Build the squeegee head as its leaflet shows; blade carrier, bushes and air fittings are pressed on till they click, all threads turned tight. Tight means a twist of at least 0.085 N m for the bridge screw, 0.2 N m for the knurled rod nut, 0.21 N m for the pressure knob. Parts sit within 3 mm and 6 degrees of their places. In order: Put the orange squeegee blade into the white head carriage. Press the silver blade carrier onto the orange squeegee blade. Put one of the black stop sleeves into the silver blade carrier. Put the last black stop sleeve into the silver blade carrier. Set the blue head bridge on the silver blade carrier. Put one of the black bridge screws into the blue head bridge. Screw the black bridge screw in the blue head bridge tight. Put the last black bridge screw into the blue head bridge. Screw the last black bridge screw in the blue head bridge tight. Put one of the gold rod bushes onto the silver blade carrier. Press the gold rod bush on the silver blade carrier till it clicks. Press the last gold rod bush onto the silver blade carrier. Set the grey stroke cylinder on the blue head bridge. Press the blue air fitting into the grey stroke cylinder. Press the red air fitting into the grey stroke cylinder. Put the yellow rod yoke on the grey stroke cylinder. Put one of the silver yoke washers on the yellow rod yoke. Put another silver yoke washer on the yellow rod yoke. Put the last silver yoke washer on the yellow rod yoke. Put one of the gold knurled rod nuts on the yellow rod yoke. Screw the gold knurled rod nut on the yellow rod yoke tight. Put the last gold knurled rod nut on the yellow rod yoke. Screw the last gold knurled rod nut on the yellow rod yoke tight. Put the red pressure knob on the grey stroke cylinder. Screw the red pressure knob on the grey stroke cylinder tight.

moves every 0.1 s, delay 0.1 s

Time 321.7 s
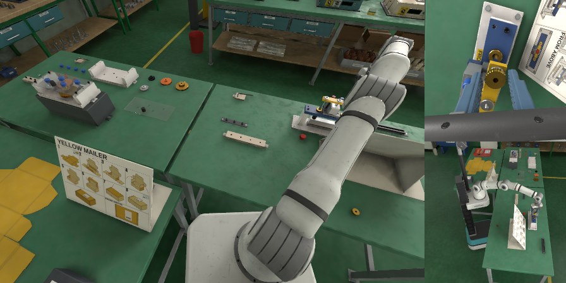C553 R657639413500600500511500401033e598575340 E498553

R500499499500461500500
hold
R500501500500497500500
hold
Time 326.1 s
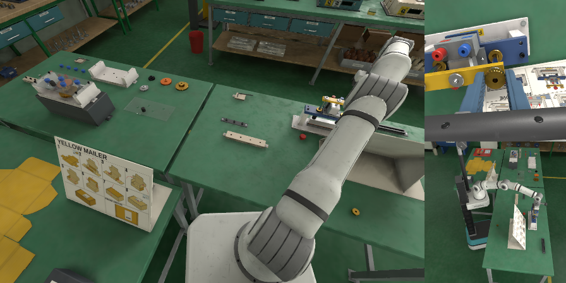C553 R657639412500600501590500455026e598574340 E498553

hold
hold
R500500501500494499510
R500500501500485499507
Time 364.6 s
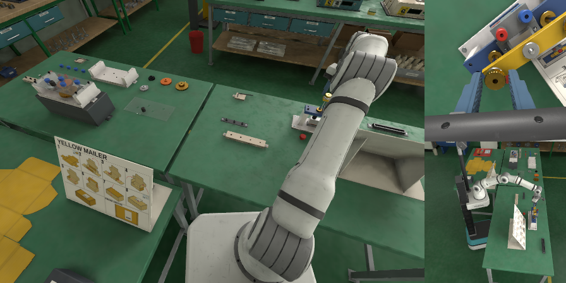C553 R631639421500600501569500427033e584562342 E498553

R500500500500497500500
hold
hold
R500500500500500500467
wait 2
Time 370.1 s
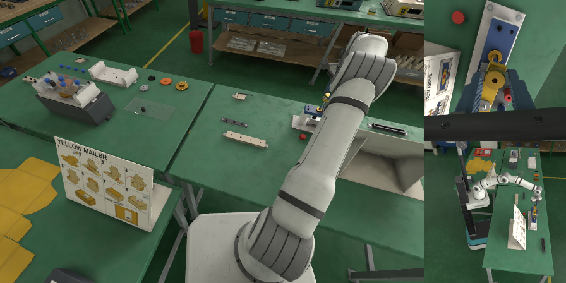C553 R631639421500600501483499598033e584562342 E498553

R500499500499436499500
R500500500500436500500
R500500500500436500500
R500500499500436500500
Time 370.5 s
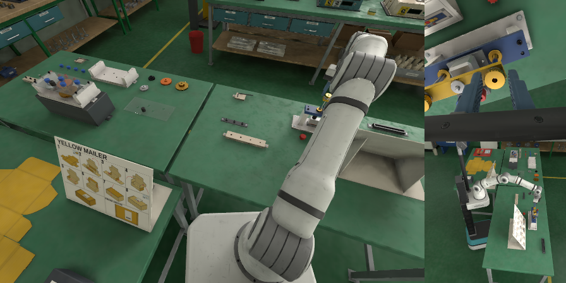C553 R631639421500600501413500549033e584562342 E498553

R499500500499436500500
R499500500499436500500
R500500500500436500500
R500500499500436500500
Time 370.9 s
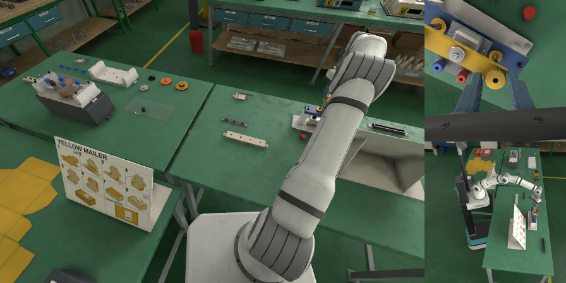C553 R631639421500600500407500463033e584562343 E498553

R500499499500436499500
R500499500500436499500
R500499500500436500500
R500500500499436500500
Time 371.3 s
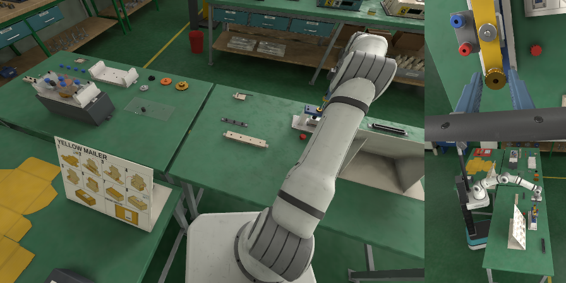C553 R631639421500600501470501405033e584562342 E498553

R500500500500436500500
R500500500500436500500
R500499499500440500500
R500499499500461500500
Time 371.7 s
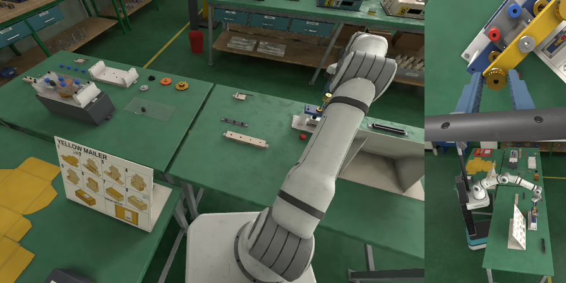C553 R631639421500600501555500416033e584562342 E498553

R500500500500484500500
hold
hold
hold
R500499500500500500467
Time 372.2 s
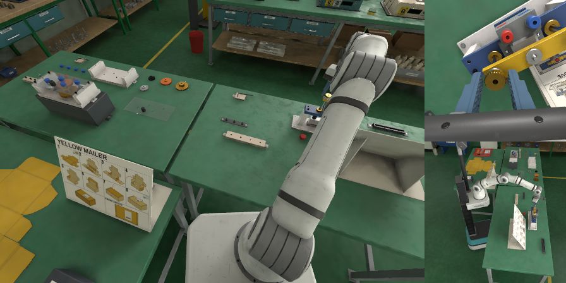C553 R631639421500600501573500432033e584562342 E498553

hold
R500500500
hold
R500500500500513500500
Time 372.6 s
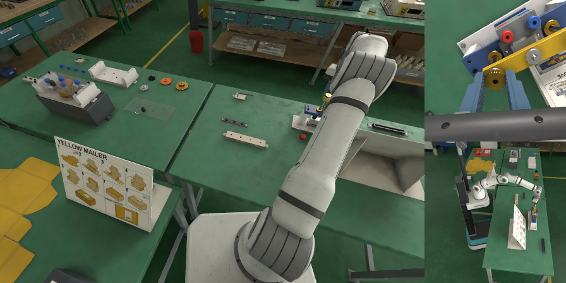C553 R631639421500600501573500432026e584562342 E498553

R500500500500535500500
R500500500500553500500
R500500500500559500500
R499500500500560500500
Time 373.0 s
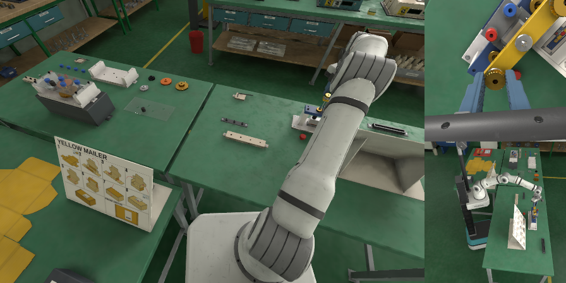C553 R631639421500600500531500405026e584562343 E498553

R499500500500560500500
R500500500500561500500
R500500501500561500500
R500500501500561500500
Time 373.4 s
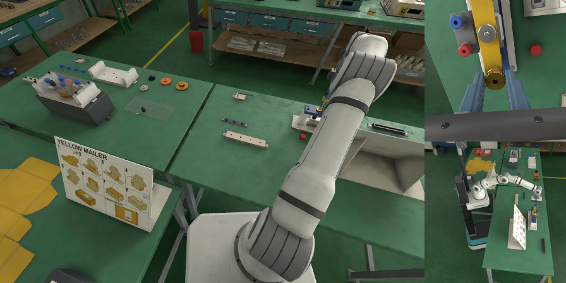C553 R631639421500600500450500414026e584562343 E498553

R500500501500560499500
R500500500501560499500
R500500500501561500500
R500500501501561500500
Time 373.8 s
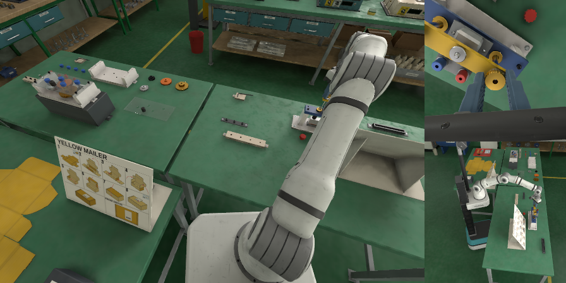C553 R631639421500600500402500479026e584562343 E498553

R500500501500561500500
R501500500500560500500
R501500500501560500500
R501500500501561500500
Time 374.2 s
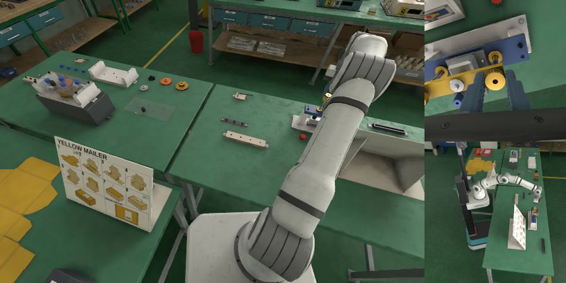C553 R631639421500600500419500559026e584562343 E498553

R501500500500561500500
R501500500500561500500
R501500500500561500500
R501500500500561499500
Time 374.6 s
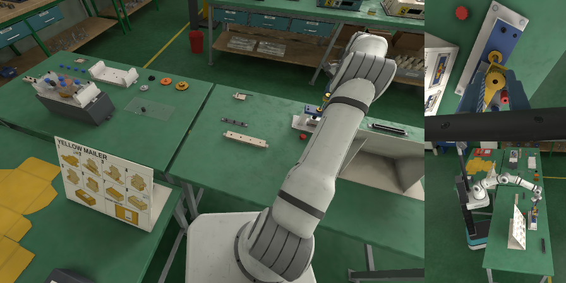C553 R631639421500600500491500600026e585562343 E498553

R501500499500560499500
R501500499501560500500
R501500499501561500500
R501500499500561500500
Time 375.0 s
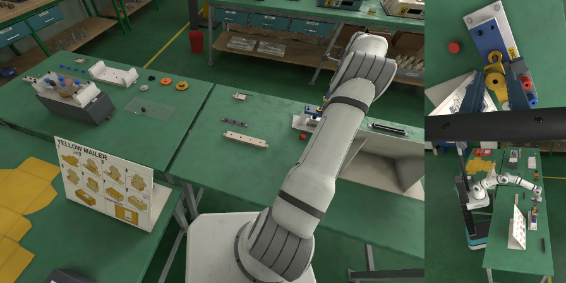C553 R631639421500600501568500574026e584562342 E498553

R500500500500561500500
R500500500500560500500
R500500499500560500500
R500500499500548500500
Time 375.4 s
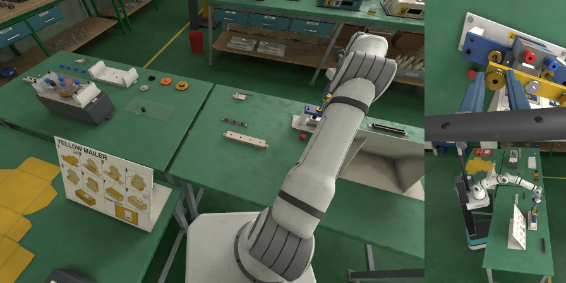C553 R631639421500600501600500499026e584562342 E498553

R500500500500526499500
R500500500
hold
R500500500500500500500
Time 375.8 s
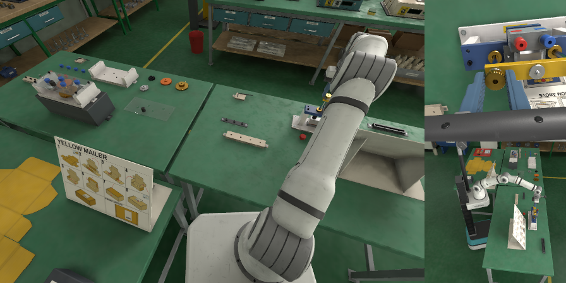C553 R631639421500600501594500466026e584562342 E498553

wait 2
R500500500500494500510
R500500500500485500507
R500500500500467500500
R500500499500451499500
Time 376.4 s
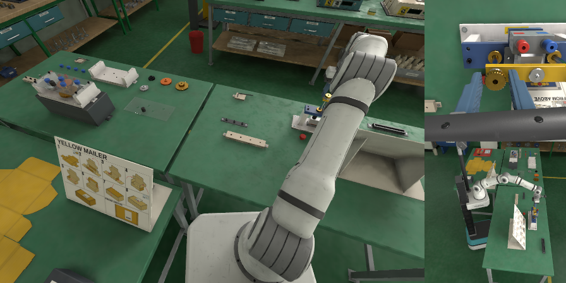C553 R631639421500600501598500479033e584562342 E498553

R500500499500441499500
R500499500499439500500
R500499500499438500500
R500500500499438500500
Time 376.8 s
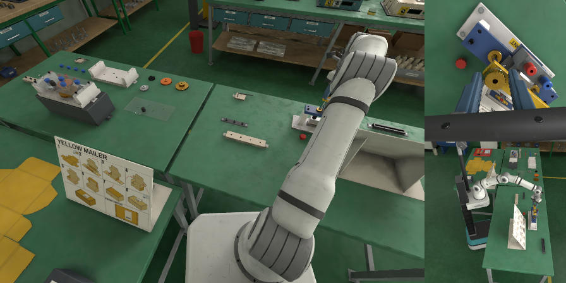C553 R631639421500600500583500556033e584562342 E498553

R500500500500438500500
R500499500500438500500
R501500500500439500500
R500500500499439500500
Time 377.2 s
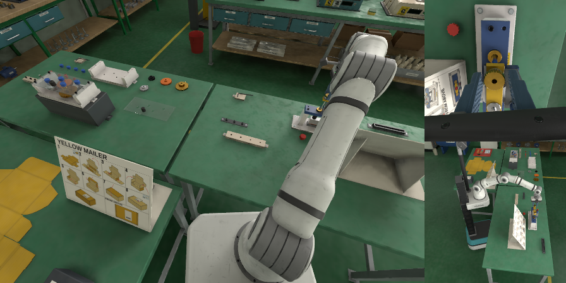C553 R631639421500600501512499599033e584562342 E498553

R500500500499438500500
R500500500499438500500
R500500499500439500500
R500500499500439500500
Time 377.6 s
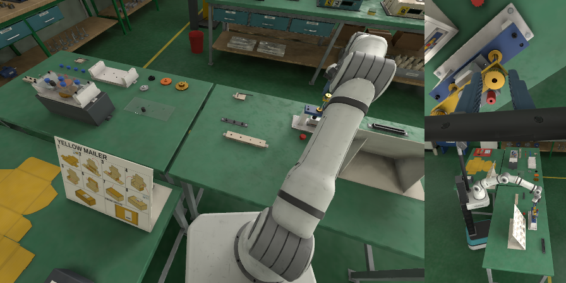C553 R631639421500600500433500574033e584562343 E498553

R500499500500438500500
R500499501499438500500
R500500500499438500500
R499500500500439500500
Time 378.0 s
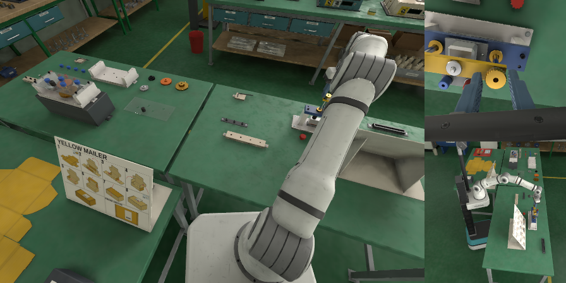C553 R631639421500600500400500498033e584562343 E498553

R499500499500439500500
R500499500500438500500
R500500500500438499500
R500500500500438499500
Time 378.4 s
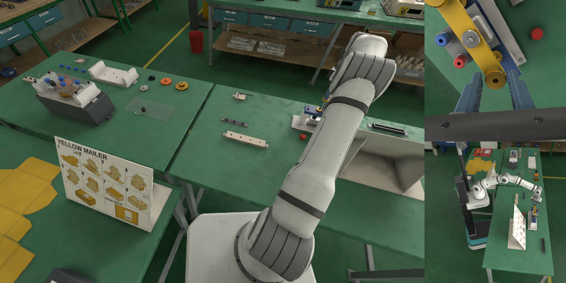C553 R631639421500600500436500423033e584562343 E498553

R500500499500439500500
R500499500499443500500
R500500500500462500500
hold
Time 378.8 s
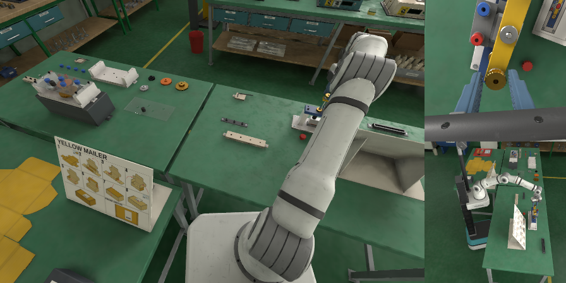C553 R631639421500600500511500401033e584562343 E498553

R500499499500497500500
hold
hold
R500500500500500500467
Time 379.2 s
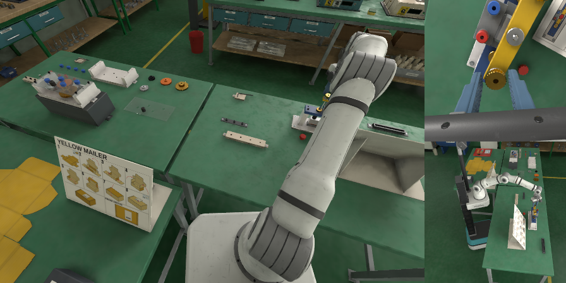C553 R631639421500600500518500402033e584562342 E498553

hold
hold
hold
hold
hold
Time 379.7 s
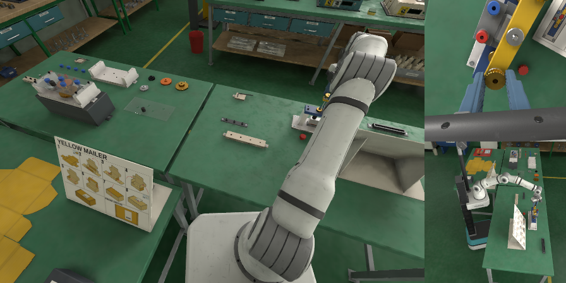C553 R631639421500600500518500402026e584562343 E498553

R500500500500514500500
R500500500500537500500
R500500500500555500500
R500500500501561500500
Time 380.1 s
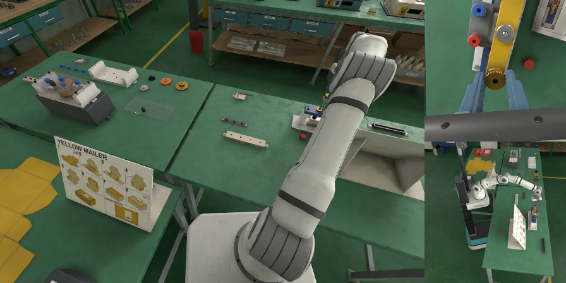C553 R631639421500600500486500401026e584562343 E498553

R500500500501563500500
R500500500500563500500
R500500500500564500500
R500500500500564500500
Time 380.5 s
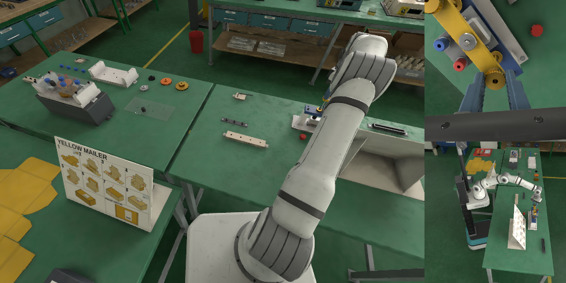C553 R631639421500600500416500445026e584562342 E498553

R500500500501564500500
R500500500501564500500
R501500500500564500500
R500500500500564500500
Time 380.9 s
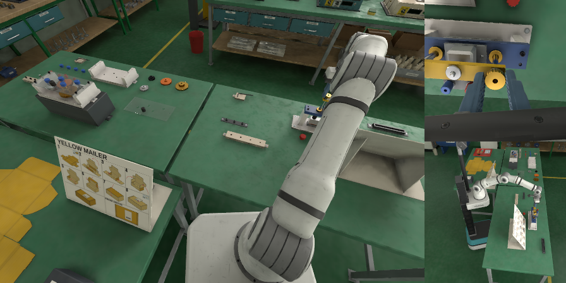C553 R631639421500600501404500529027e584562342 E498553

R500500500500564500500
R500500499501564500500
R500500500501564500500
R500500500501564500500
